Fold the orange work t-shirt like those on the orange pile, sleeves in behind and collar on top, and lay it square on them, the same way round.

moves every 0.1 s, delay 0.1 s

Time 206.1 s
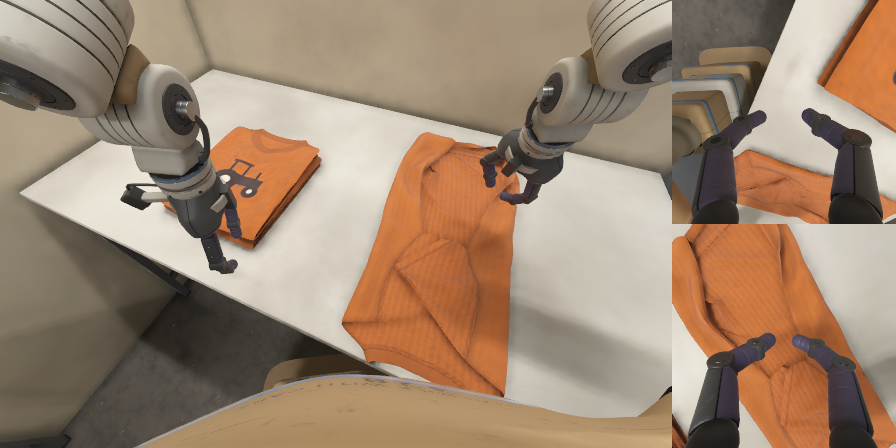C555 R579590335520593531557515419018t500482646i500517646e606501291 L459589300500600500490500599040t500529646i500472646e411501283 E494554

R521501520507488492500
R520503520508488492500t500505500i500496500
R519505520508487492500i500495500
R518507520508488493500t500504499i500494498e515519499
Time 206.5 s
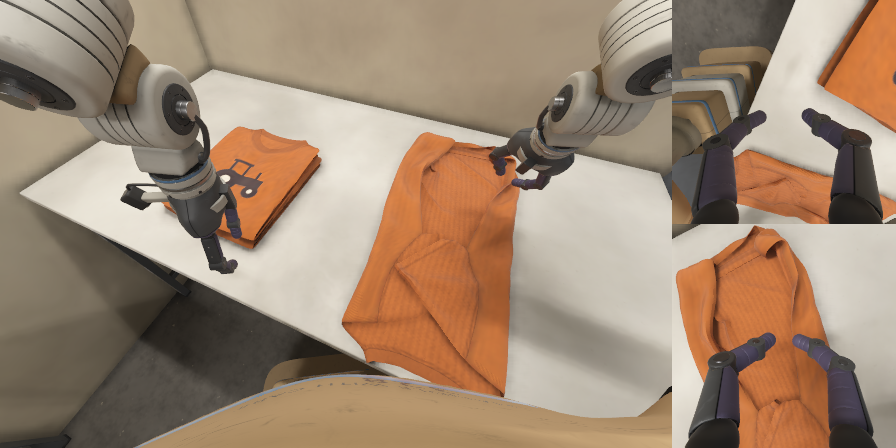C555 R589591344524586545572515432016t500484646i500516646e611505289 L459589300500600500490500599040t500529646i500472646e411501283 E494554

R517510520508488493500t500513494i500480491e519528499
R516512520507487493500t500505498i500493497e521534497
R515513520507487493500t500510496i500487494e520535495
R515513520508488493500t500495503i500508504e520533491
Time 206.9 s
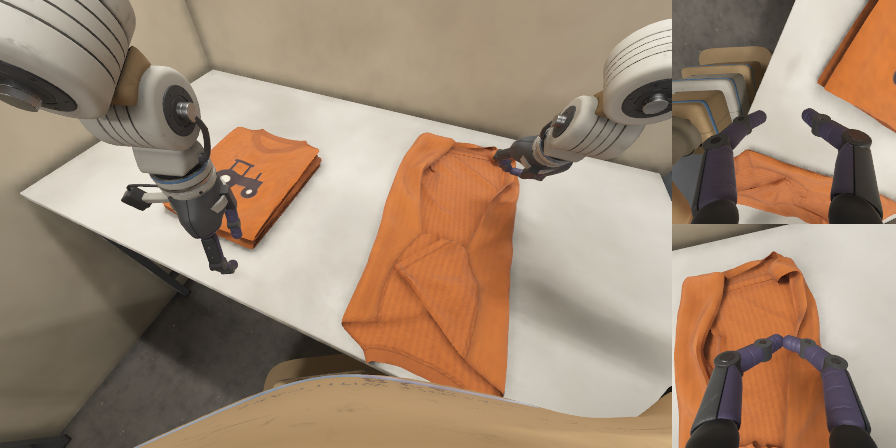C555 R596596354523579557585513448000t500492643i500506643e618515288 L459589300500600500490500599040t500529646i500472646e410501283 E494554

R515513520508488493500e519532489
R515513520508487493500
R514512519508488493500
R514512519508488493500t500499500e513521487
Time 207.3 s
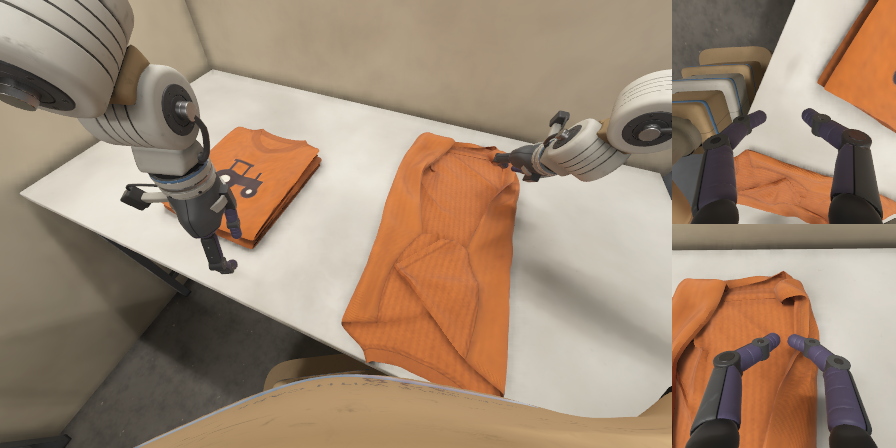C555 R603602363520570568593507465008t500487646i500512646e626527284 L459589300500600500490500599040t500529646i500472646e410501283 E494554

R512510517507489494500e510521487
R511508515506490495500e507515491
R508506511505492497500
R504503508504494498500
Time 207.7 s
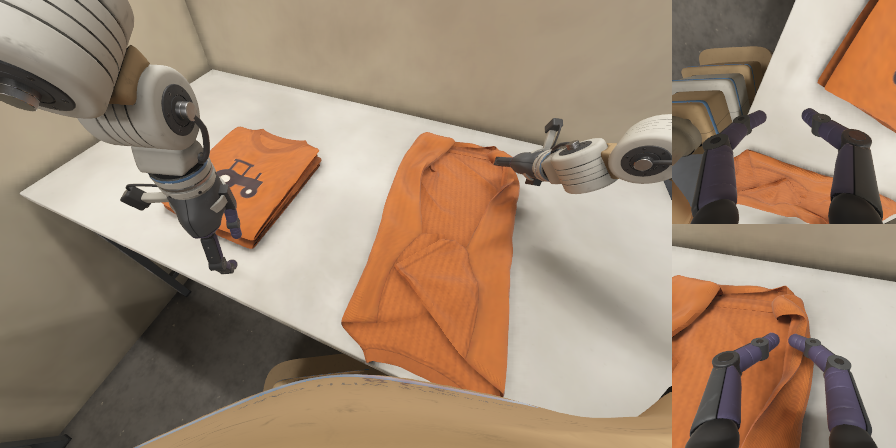C555 R608607371516563576598501478009t500487646i500513646e630535279 L459589300499600500490500599040t500529646i500472646e410501283 E494554

R502501504
hold
R499498499501500500500
hold
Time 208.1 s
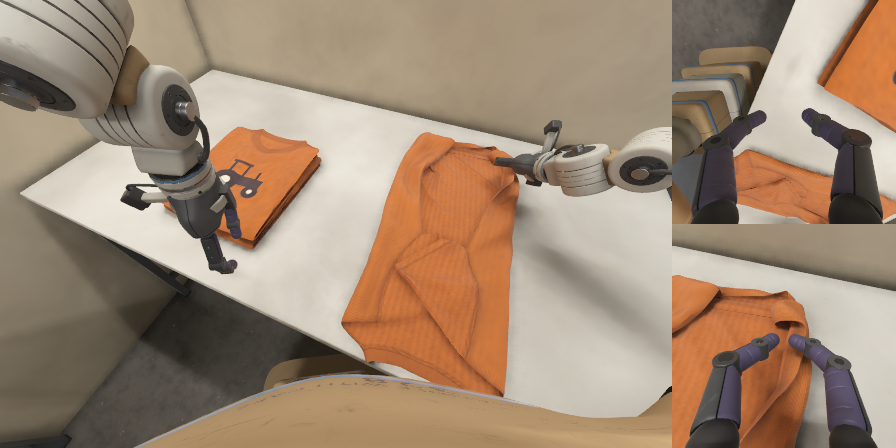C555 R609608373514561578598500482009t500487646i500513646e631536278 L458589300500600500490500599040t500529646i500472646e410501283 E494554

hold
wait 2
R498498499
R497497499
hold
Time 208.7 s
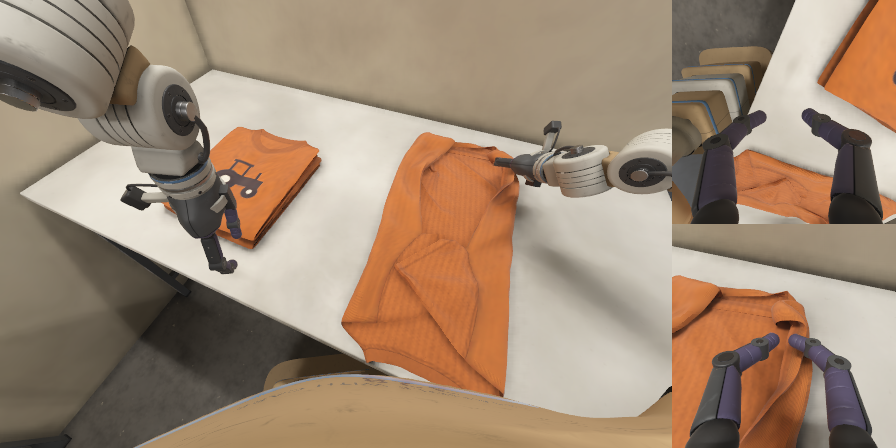C555 R609608372514560579598500482009t500487646i500513646e631536278 L459589300499600500490500599040t500529646i500472646e410501283 E494554

hold
hold
R499499499t500492500i500508500
R499499500500499500500
R499500501
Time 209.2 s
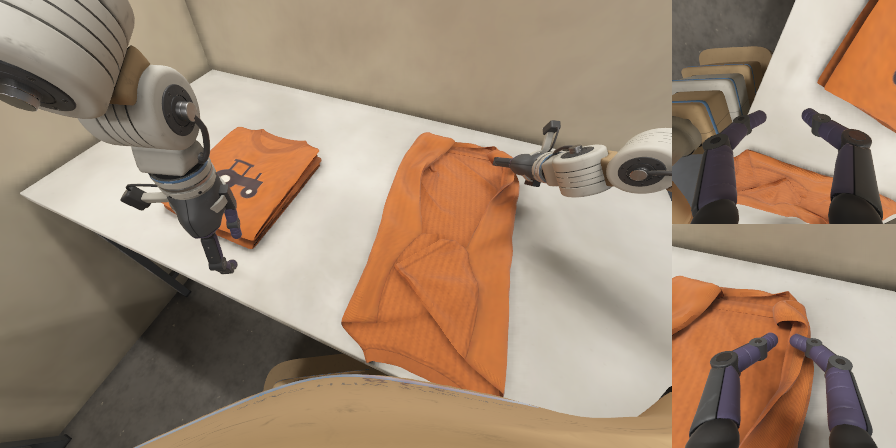C555 R609608373514560579598500482017t500483646i500516646e631536278 L459589300499600500490500599040t500529646i500472646e410501283 E494554

R499501502500499500500
R499502503500498500500
R499502503500498500500
R499502503500498500500
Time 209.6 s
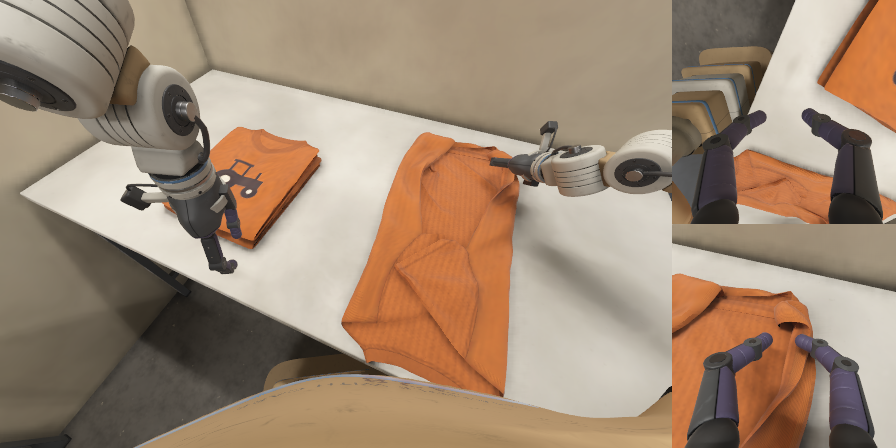C555 R609609374513560579599500484025t500479646i500521646e630537279 L459589300499600500490500599040t500529646i500472646e410501283 E494554

R498502503501498500500
R499502503501498500500
R499502502500498500500
R499502502500498500500
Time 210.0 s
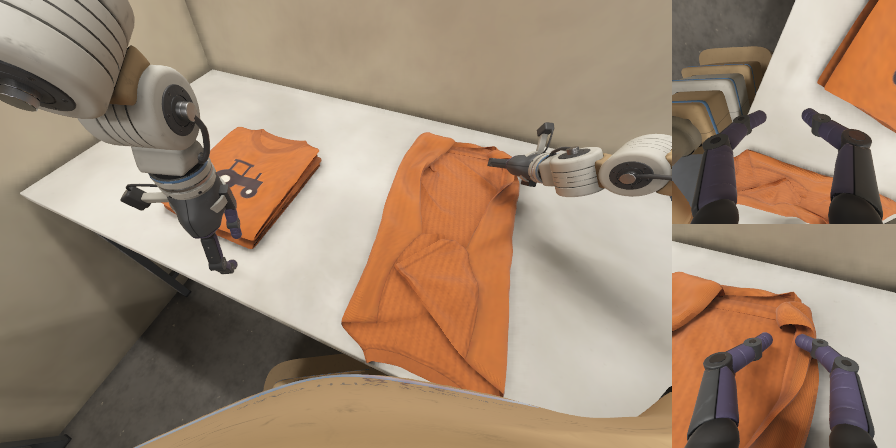C555 R608611376510560579599500487025t500479646i500521646e630537280 L459589300499600500490500599040t500529646i500472646e410501283 E494554

R499502503500498500500
R499502503500498500500
R499502503
R499502503500498499500
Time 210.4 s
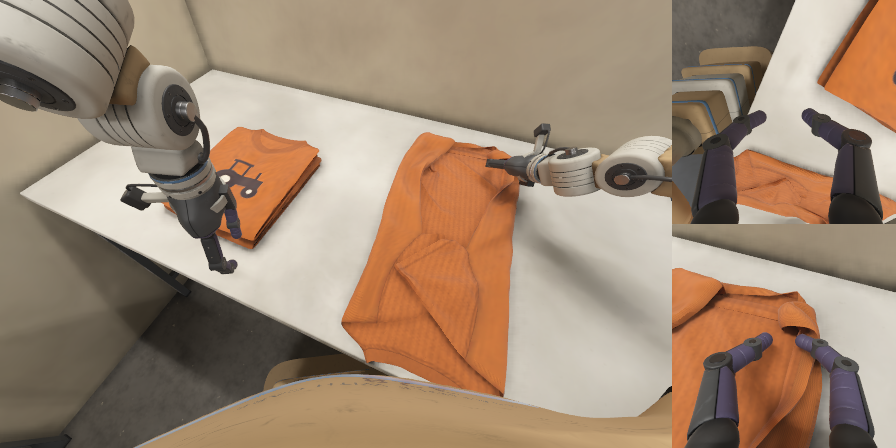C555 R608613377508560579599500490025t500479646i500521646e629538281 L459589300499600500490500599040t500529646i500472646e410501283 E494554

R498502503
R499502503500498500500
R499502503
R499502503501499500500
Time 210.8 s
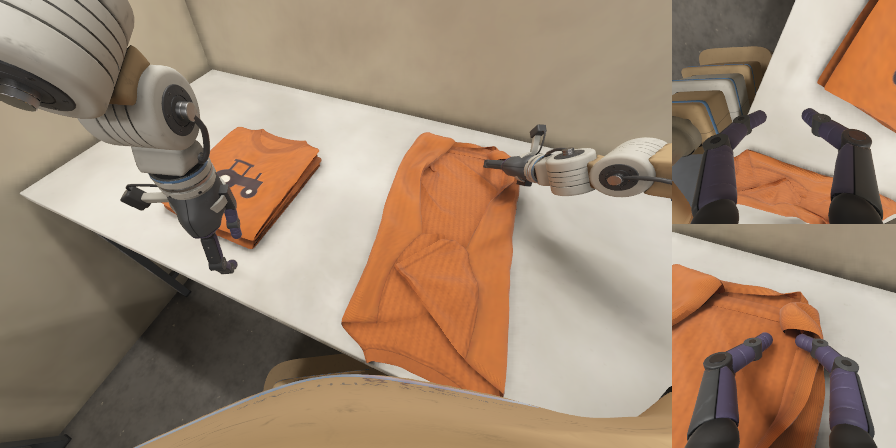C555 R608614379506560579600500492025t500479646i500521646e628539282 L459589300499600500490500599040t500529646i500472646e410501283 E494554

R499501504501499500500
R499500504
R499499505
R500500505
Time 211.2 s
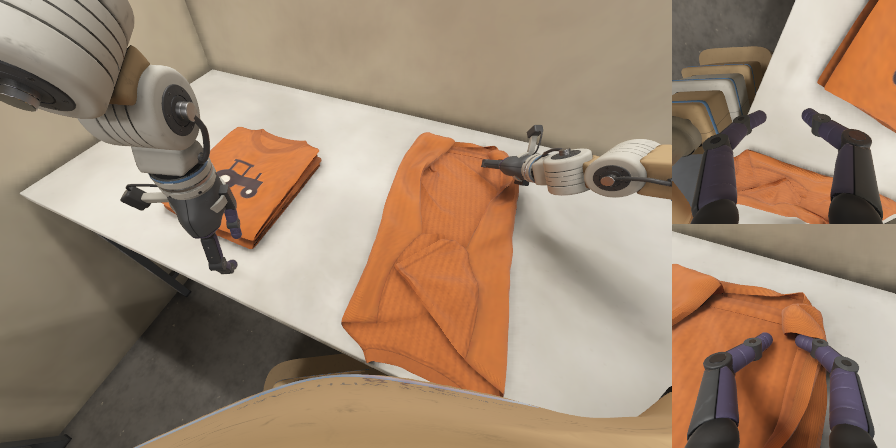C555 R608616382505560580600500493025t500479646i500521646e627540284 L459589300499600500490500599040t500529646i500472646e410501283 E494554

R500499505
R500499504
R500499504
R500500504
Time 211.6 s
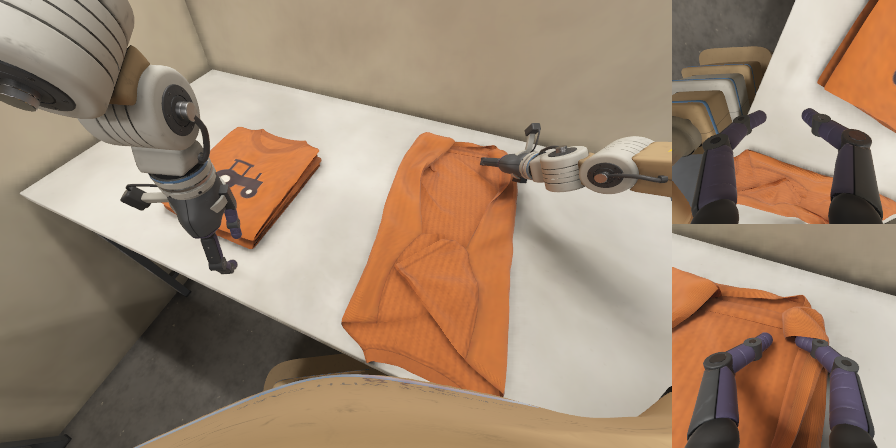C555 R608616384505560580600500493025t500479646i500521646e625540286 L459589300499600500490500599040t500529646i500472646e410501283 E494554

R499499504
R499499505
R500499505
R500499504
